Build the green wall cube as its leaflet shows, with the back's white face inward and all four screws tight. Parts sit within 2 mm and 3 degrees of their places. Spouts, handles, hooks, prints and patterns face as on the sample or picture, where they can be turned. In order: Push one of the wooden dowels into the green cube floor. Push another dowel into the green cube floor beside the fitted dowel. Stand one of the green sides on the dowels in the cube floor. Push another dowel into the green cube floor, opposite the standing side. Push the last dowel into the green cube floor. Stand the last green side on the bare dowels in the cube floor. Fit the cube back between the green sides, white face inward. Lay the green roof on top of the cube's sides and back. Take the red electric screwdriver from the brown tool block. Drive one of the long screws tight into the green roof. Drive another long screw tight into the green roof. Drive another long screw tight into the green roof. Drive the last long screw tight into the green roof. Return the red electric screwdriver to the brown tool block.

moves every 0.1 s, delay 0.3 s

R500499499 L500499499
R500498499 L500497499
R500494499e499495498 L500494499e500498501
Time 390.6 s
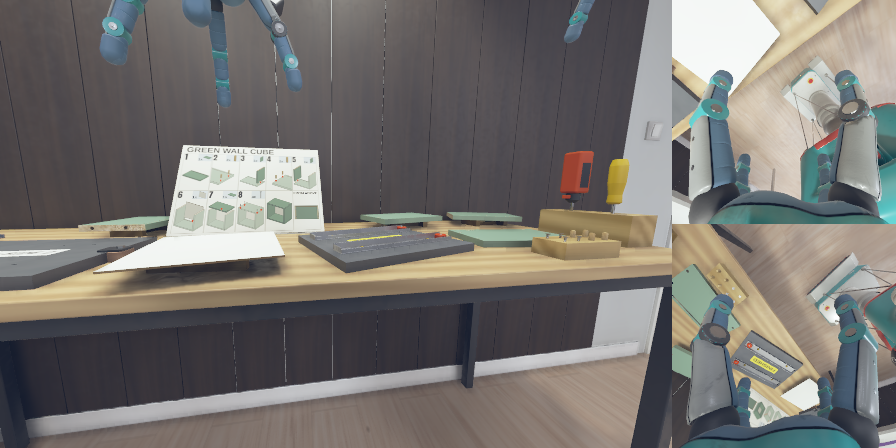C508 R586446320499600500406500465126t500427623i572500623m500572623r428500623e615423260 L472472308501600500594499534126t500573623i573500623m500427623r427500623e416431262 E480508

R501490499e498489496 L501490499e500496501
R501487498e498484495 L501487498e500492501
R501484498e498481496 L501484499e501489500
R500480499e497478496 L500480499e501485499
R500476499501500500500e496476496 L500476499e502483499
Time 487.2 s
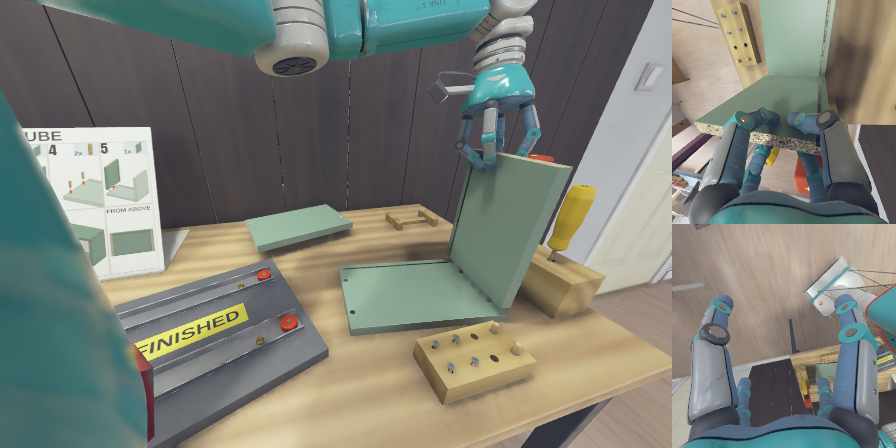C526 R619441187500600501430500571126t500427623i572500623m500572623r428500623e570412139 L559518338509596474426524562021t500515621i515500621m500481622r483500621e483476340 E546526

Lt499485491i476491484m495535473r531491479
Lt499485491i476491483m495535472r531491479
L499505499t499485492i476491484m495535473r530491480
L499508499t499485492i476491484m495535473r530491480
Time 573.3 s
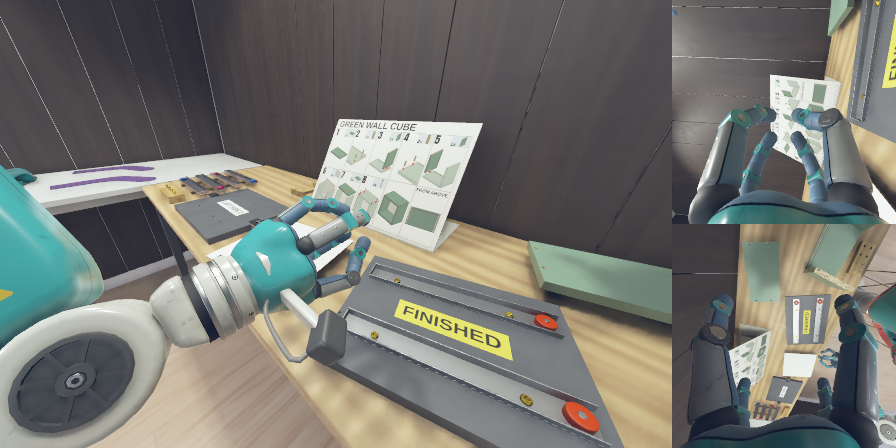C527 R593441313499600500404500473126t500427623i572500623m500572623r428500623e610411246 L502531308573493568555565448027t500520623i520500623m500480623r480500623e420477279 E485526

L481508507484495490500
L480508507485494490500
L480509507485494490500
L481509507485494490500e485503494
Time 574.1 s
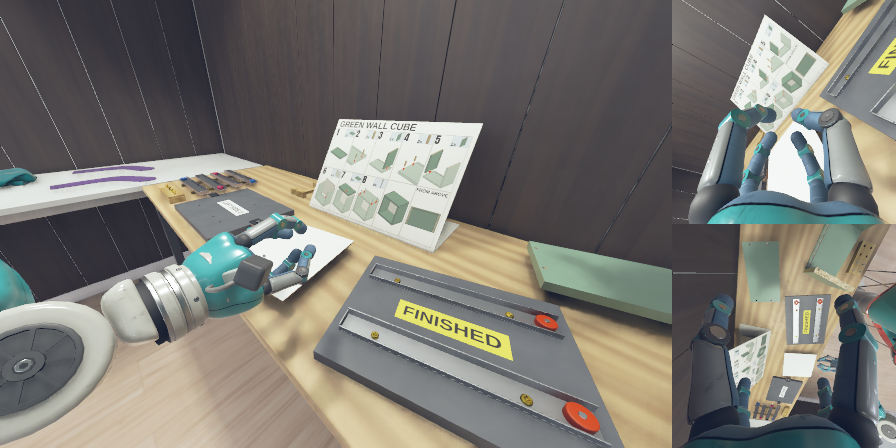C527 R593441313499600500404500473126t500427623i572500623m500572623r428500623e610411246 L485540315561506579577518439027t500520623i520500623m500480623r480500623e405482274 E485526

R501498499 L481508507485495490500
L480508507485494490500
L480508508485494490500
R500499499 L480508508485494490500
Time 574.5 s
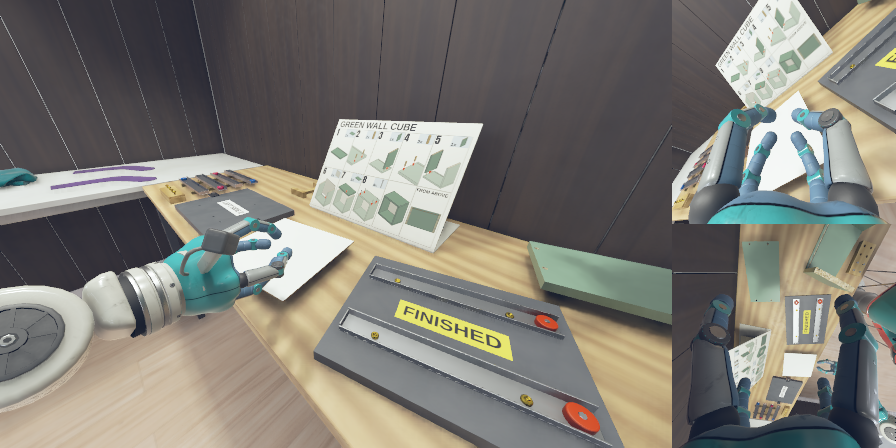C527 R593441313499600500404500473126t500427623i572500623m500572623r428500623e610411246 L477544318556516581583493444027t500520623i520500623m500480623r480500623e398482271 E485526

L480508508484494491500
L480509507484494491500
L480508507485494490500
L480508507485494490500
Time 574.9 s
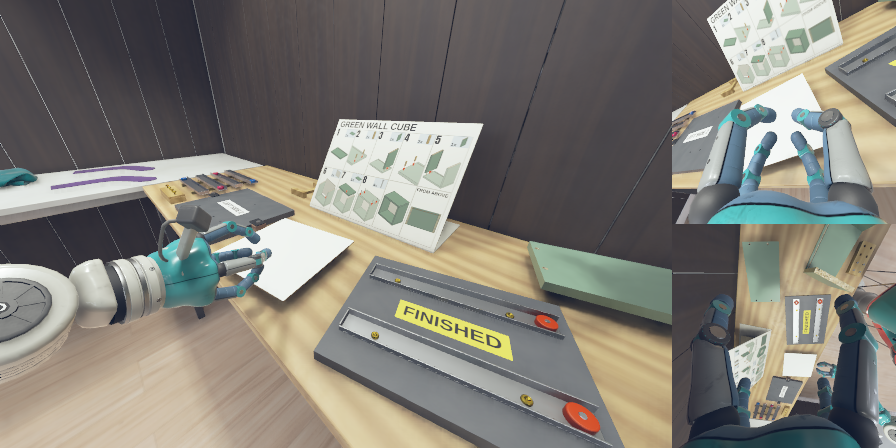C527 R593441313499600500404500473126t500427623i572500623m500572623r428500623e610411246 L468549322552527581584469456027t500520623i520500623m500480623r480500623e392482267 E485526

L480508508485495490500
L480508508485495490500
L481508507486494491500
L489505504491496495500
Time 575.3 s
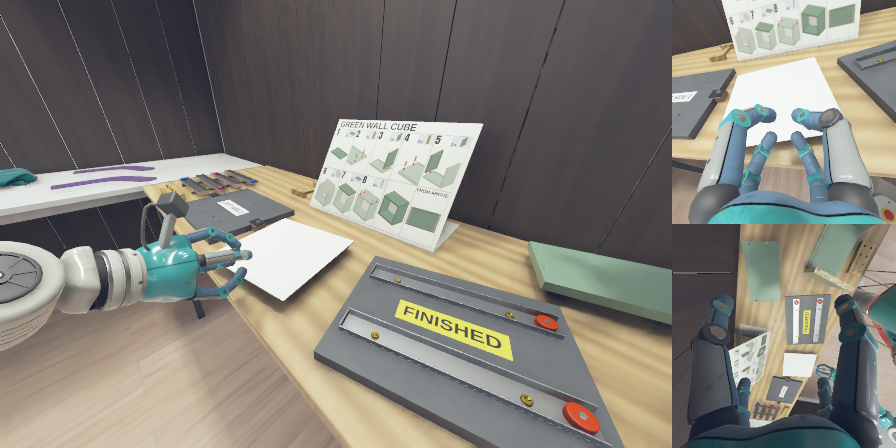C527 R593441313499600500404500473126t500427623i572500623m500572623r428500623e610411246 L460553325550537578582451471027t500520623i520500623m500480623r480500623e386481264 E485526

L497501501
hold
hold
L503509500
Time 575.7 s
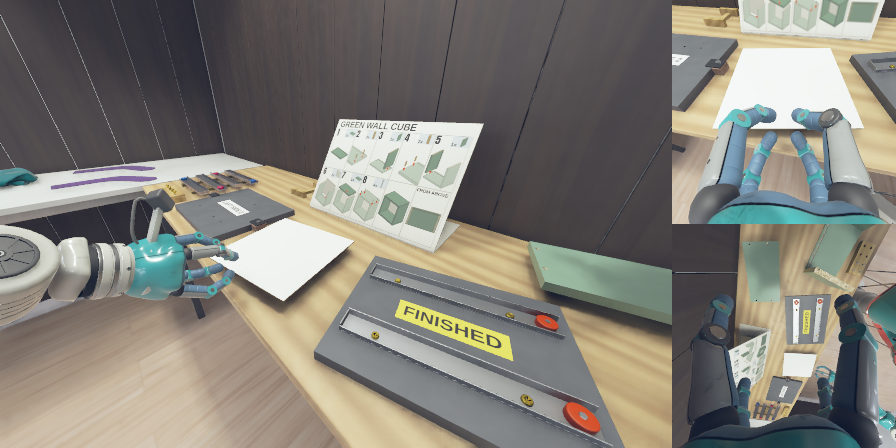C527 R593441313499600500404500473126t500427623i572500623m500572623r428500623e610411246 L453557328550546574577437487027t500520623i520500623m500480623r480500623e382482260 E485526

L506519502
L509520505
L509515508e514515508
L511508512
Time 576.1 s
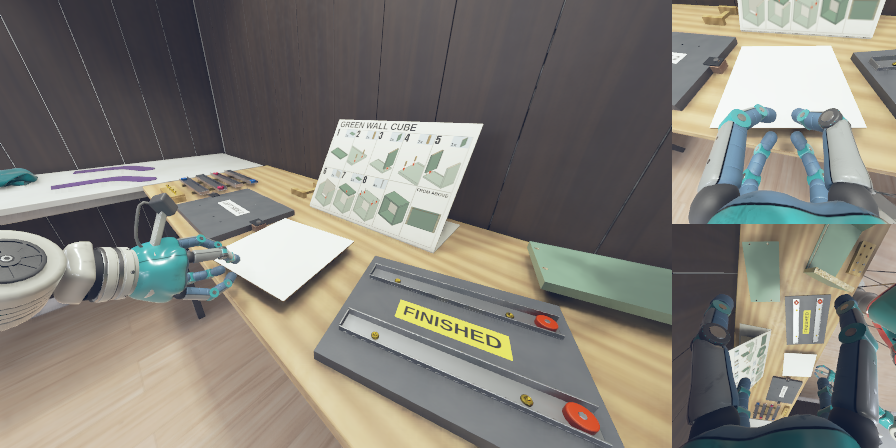C527 R593441313499600500404500473126t500427623i572500623m500572623r428500623e610411246 L454560328550546574577437487027t500520623i520500623m500480623r480500623e383483260 E485526

L511502514
L507498509
hold
hold
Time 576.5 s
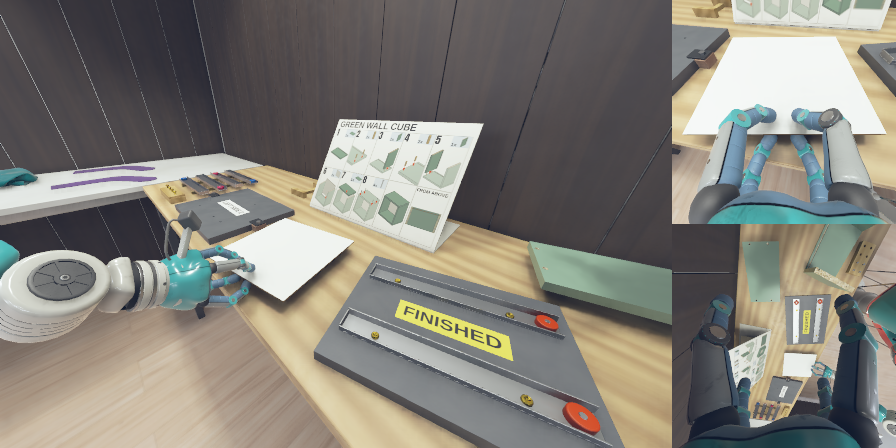C527 R593441313499600500404500473126t500427623i572500623m500572623r428500623e610411246 L458565333550545574577437487027t500520623i520500623m500480623r480500623e388490263 E485526

L500499499
Lt500495500i496500500m500504500r505500500
Li495500500m500505500
Lt500495500m500505500r506500500
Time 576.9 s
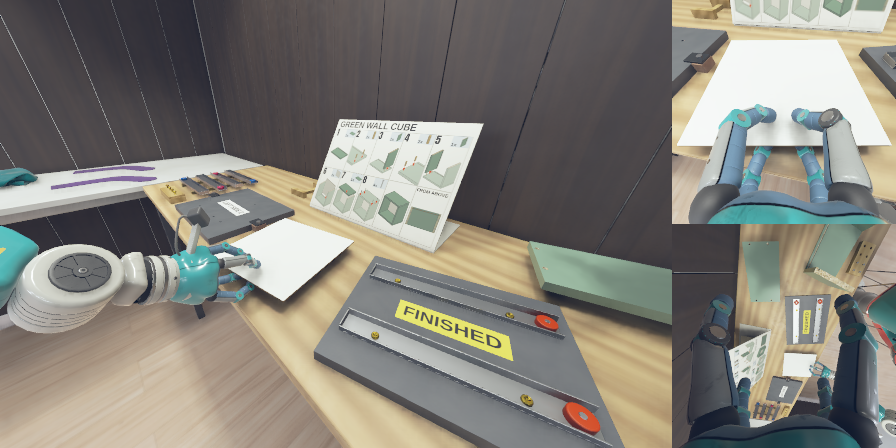C527 R593441313500600500404500473126t500427623i572500623m500572623r428500623e610411246 L459565334550546574577437487027t500520623i520500623m500480623r480500623e390490265 E485526

Lt500495500i495500500m500506500r506500500
Lt500495500i495500500m500506500r506500500
Lt500495500i495500500m500506500r506500500
Lt500495500i495500500m500506499r507500499
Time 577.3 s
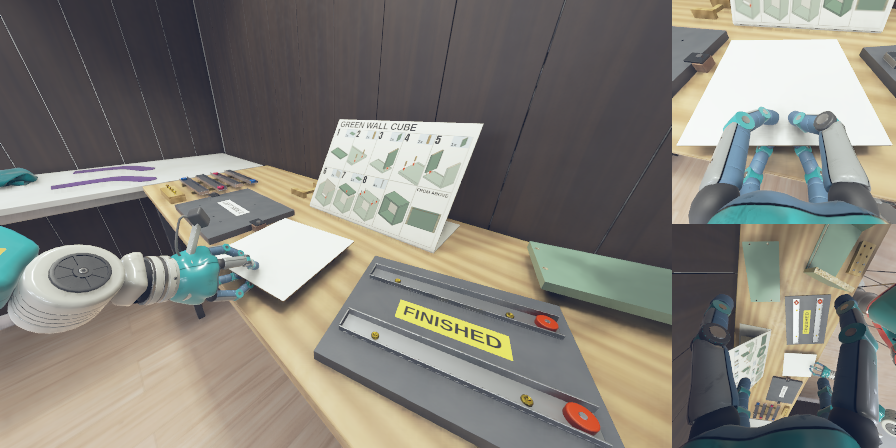C527 R593441313499600500404500473126t500427623i572500623m500572623r428500623e610411246 L459565334550546574577437487018t500515623i516500623m500484623r485500624e390490265 E485526

Lt500499500i495500500m500501499r502500499
Lt500495497i493500496m500508496r509500495
Lt500485491i480500487m500523486r523500485
Lt500478484i469500474m500534474r534500473
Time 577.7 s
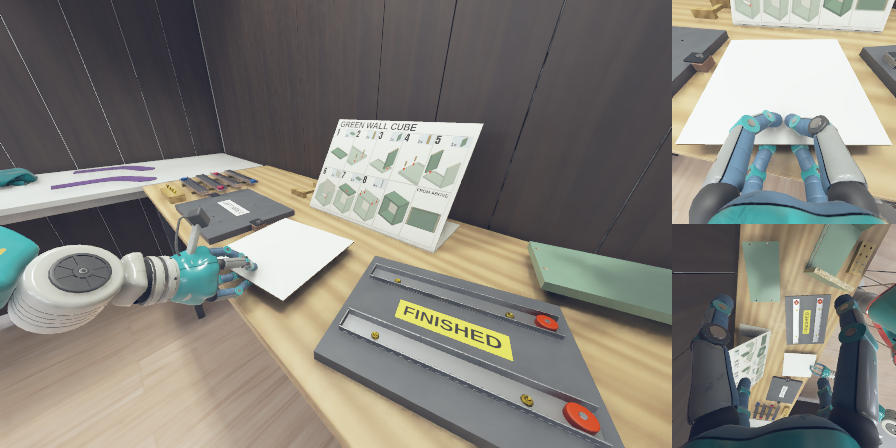C527 R593441313499600500404500473126t500427623i572500623m500572623r428500623e610411246 L459565334550546574577437487009t500510624i512500624m500488624r489500624e390490265 E485526

Lt500476482i466500470m500536469r536500468
Lm500535470
Lm500534470r535500469
hold
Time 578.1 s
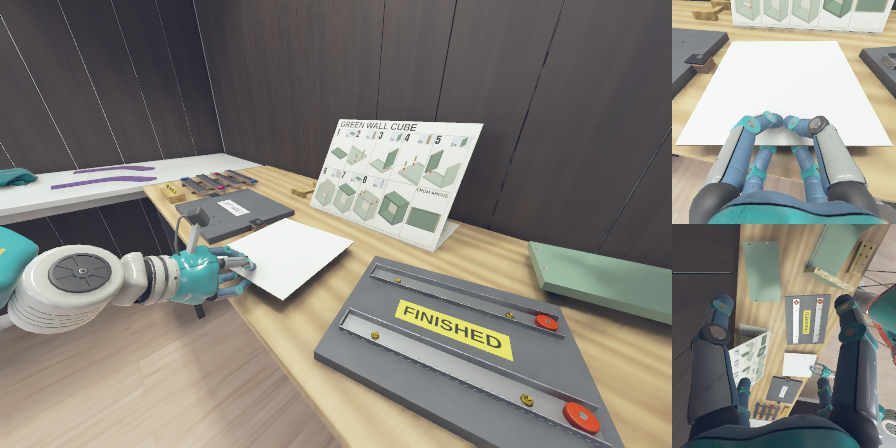C527 R593441313499600500404500473126t500427623i572500623m500572623r428500623e610411246 L459565334550545574577437487005t500508622i510500623m500490623r491500623e390490265 E485526

hold
L500492501
L501483502
L501478503
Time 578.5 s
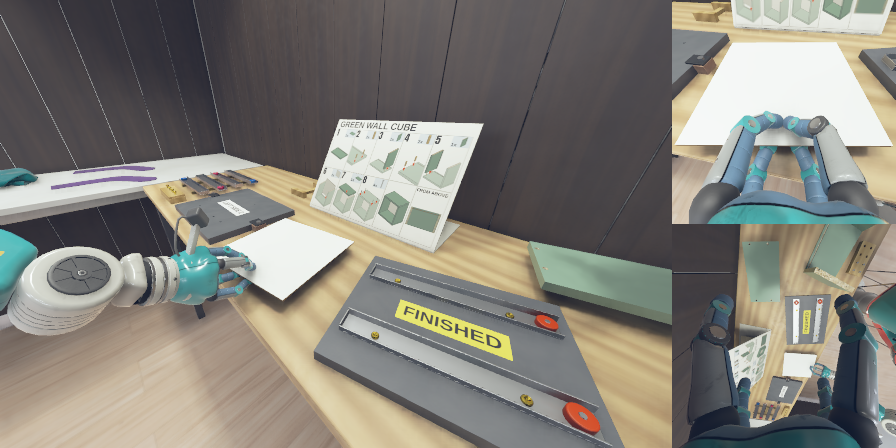C527 R593441313499600500404500473126t500427623i572500623m500572623r428500623e610411246 L459565334550544575576437486004t500508622i510500623m500491623r491500623e389491264 E485526

L502478505
L504475508
L506471509t500479484i466500470m500532472
L505466507
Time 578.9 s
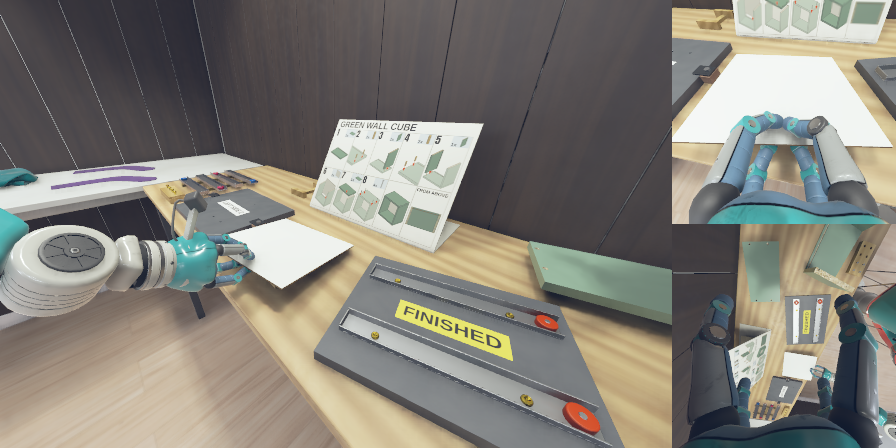C527 R593441313499600500404500473126t500427623i572500623m500572623r428500623e610411246 L459558335550545574576437486001t500507622i510500623m500492622r492500623e389486265 E485526

L503462504
L502459502i469500471m500531473r532500471
L501460500
L501474499
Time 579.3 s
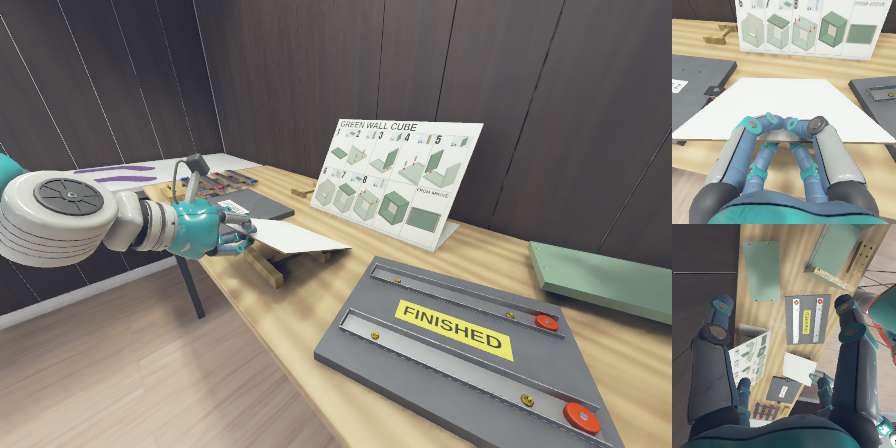C527 R593441313499600500404500473126t500427623i572500623m500572623r428500623e610411246 L461546338550546574577437487000t500507622i508500622m500493622r493500622e391475267 E485526

hold
hold
hold
L500479500
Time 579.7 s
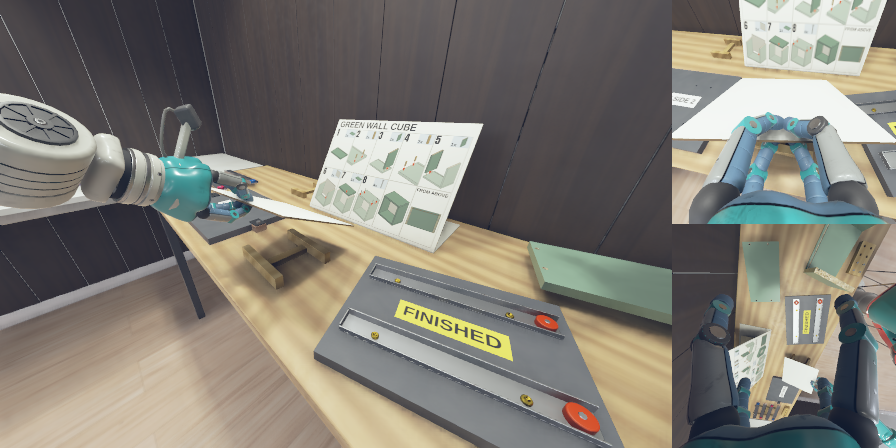C527 R593441313499600500404500473126t500427623i572500623m500572623r428500623e610411246 L462534338550546574577437487000t500507622i508500622m500493622r493500622e391461267 E485526

L500462500501500499500
L500469499
hold
hold
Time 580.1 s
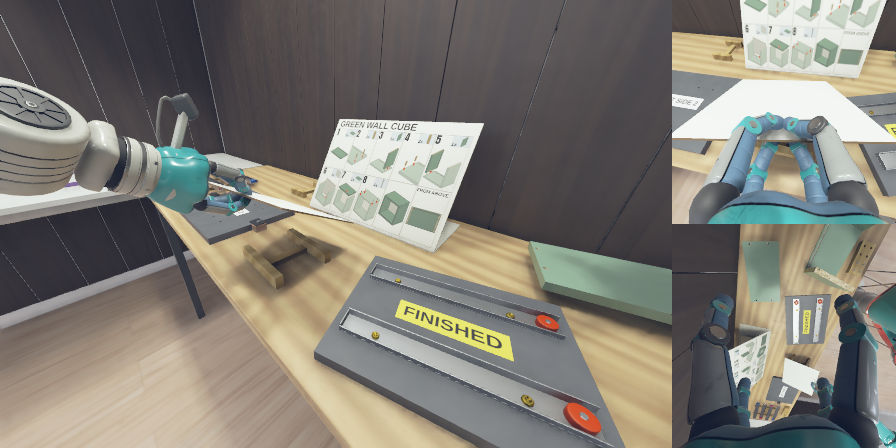C527 R593441313500600500404500473126t500427623i572500623m500572623r428500623e610411246 L462528339550546574577437487000t500507622i508500622m500493622r493500622e391459266 E485526

hold
L501498500
hold
R500497499 L500497499i468500470m500530474
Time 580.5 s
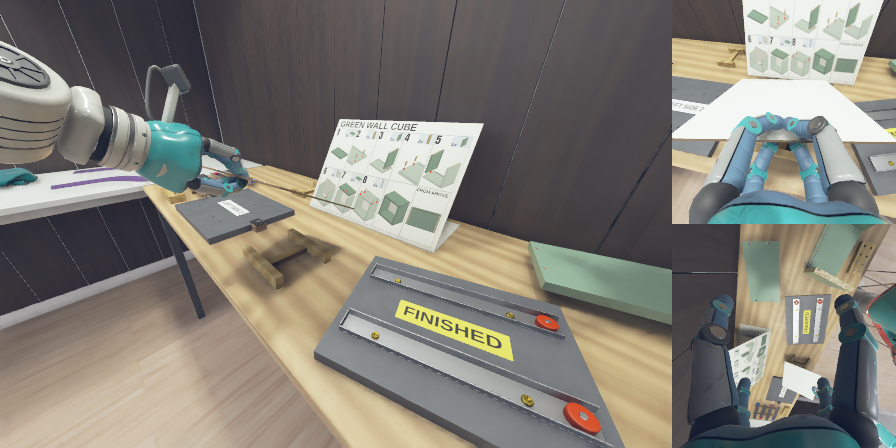C527 R593441313500600500404500473126t500427623i572500623m500572623r428500623e610411246 L462524338550545574576437487000t500507622i508500622m500493622r493500622e391453264 E485526

R500494499e501496500 L500493499e502493500
R500488498e502490500 L500487499e502487500
R501483498e502484500 L501481499e501484500
R501478499e500480500 L500478499e499482499
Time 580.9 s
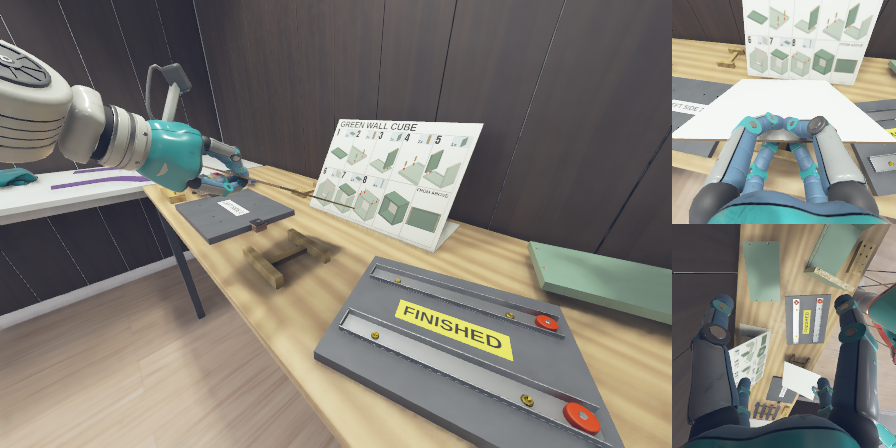C527 R593441313499600500404500473126t500427623i572500623m500572623r428500623e610411246 L462523339550545574576437487000t500507622i508500622m500493622r493500622e391453264 E485526

R500473499e498478500 L500473500e500477498
R500473499e497478501 L500472500e500476498
R500476499e499479500 L500475499e500478498
R500478499e500480500 L500478498e499481499
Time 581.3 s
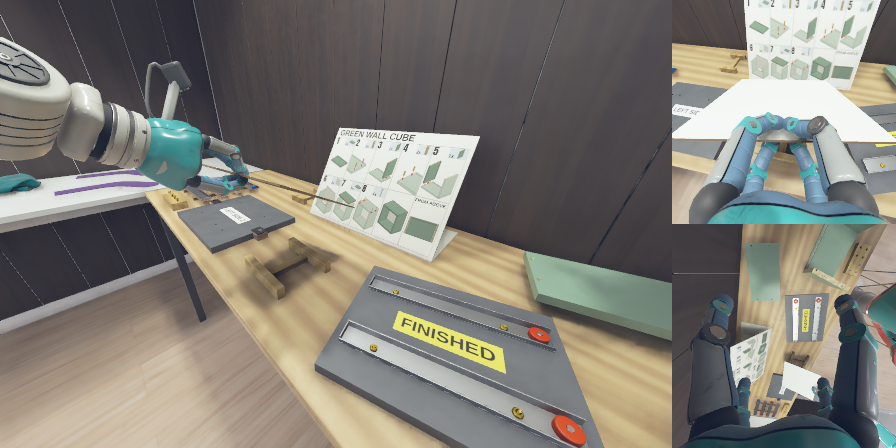C527 R593440313499600500404500473126t500427623i572500623m500572623r428500623e610412246 L462523339550545574576437487000t500507622i508500622m500493622r493500622e391453264 E485526

R500480499e501480500 L500480499e499482500
R500479499e501480500 L500479499e500482500
R500478499e500479500 L501478499e500481500
R501479499e500479500 L501478499e500481500
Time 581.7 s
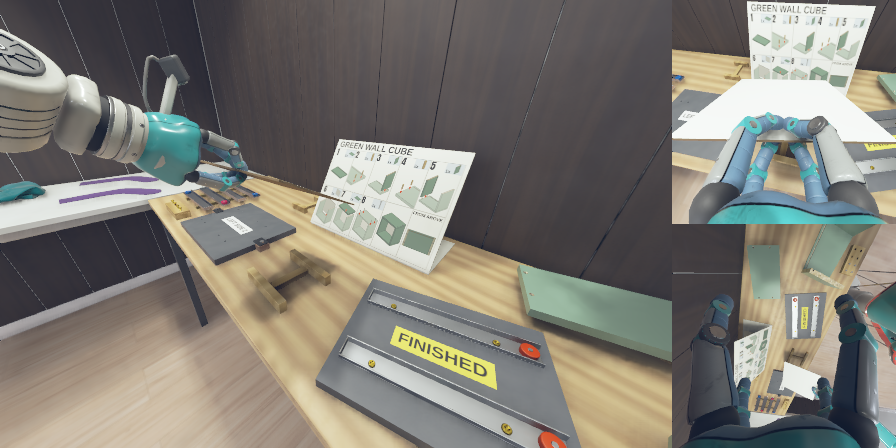C527 R593439313499600500404500473126t500427623i572500623m500572623r428500623e610412247 L462522339550545574576437487000t500507622i508500622m500493622r493500622e391452263 E485526

R501479499e500479500 L500478499e500481500
R500478499e500479500 L500478499e500480500
R500477499e500479500 L500477499e500480500
R500478499e500479500 L500478499e499481500
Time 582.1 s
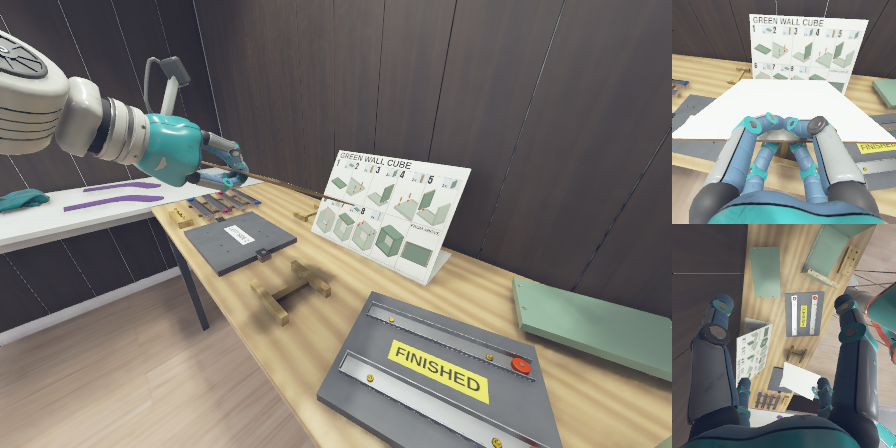C527 R593440313500600500404500473126t500427623i572500623m500572623r428500623e610412247 L462522339550545574576437487000t500507622i508500622m500493622r493500622e392453263 E485526

R500479499e501480500 L500478499e499481500
R500479499e501480500 L500478499e499481500
R500479499e501480500 L501478500e500481500
R501478499e500479500 L501478499e500480500
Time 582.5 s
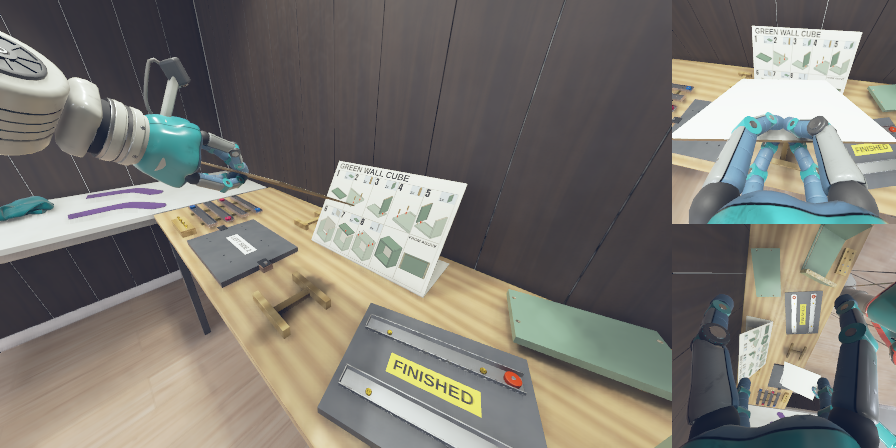C527 R593440313500600500404500473126t500427623i572500623m500572623r428500623e609412247 L462522339550545574576437487000t500507622i508500622m500493622r493500622e392453263 E485526

R501478499e500479500 L500478499e499480500
R500480499e501480500 L500480499t500479485i468501469m500530475r532501472e499483500
R500486499e503482499 L500485499e499487501
R500492499e503489499 L500491499e499493501
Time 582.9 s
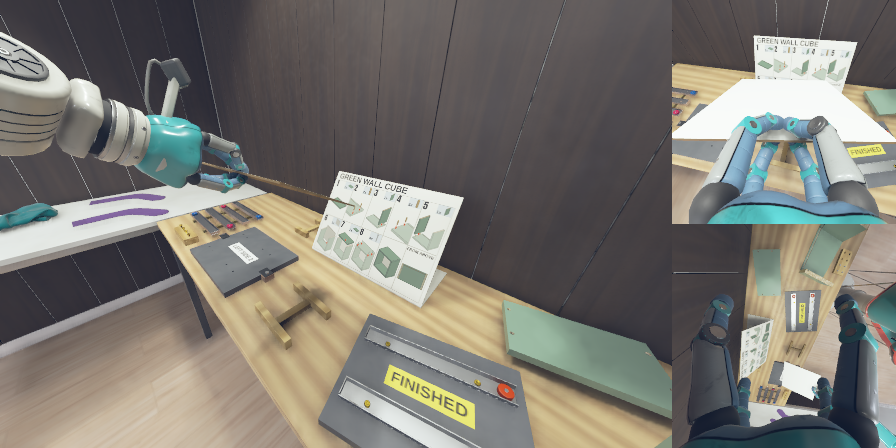C527 R593440313499600500404500473126t500427623i572500623m500572623r428500623e610412247 L462522339550545574576437487000t500507622i508500622m500493622r493500622e392453263 E485526

Le499499500
hold
hold
hold
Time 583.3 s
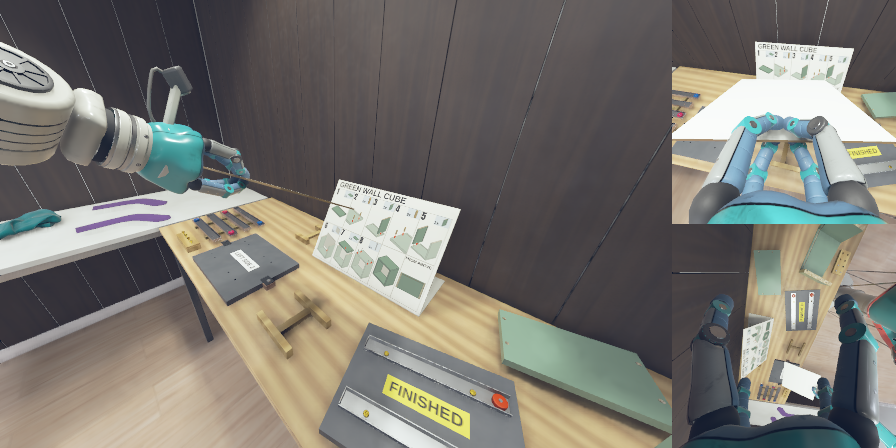C527 R593442313499600500404500473126t500427623i572500623m500572623r428500623e610412247 L462524339550545574576437487001t500507622i508500622m500493622r493500622e392454264 E485526

hold
B496500500
Lt500479484i467501468r532501472 B485500500
B470500500
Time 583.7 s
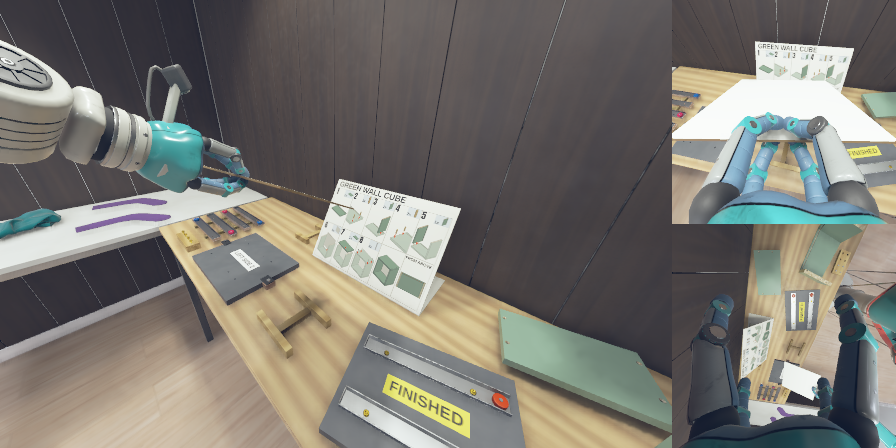C527 R593441313499600500404500473126t500427623i572500623m500572623r428500623e610412247 L462524339550545574576437487001t500507622i508500622m500493622r493500622e391453264 E485526

B459500500
B458500499
L501497497 B467500499
B482500500
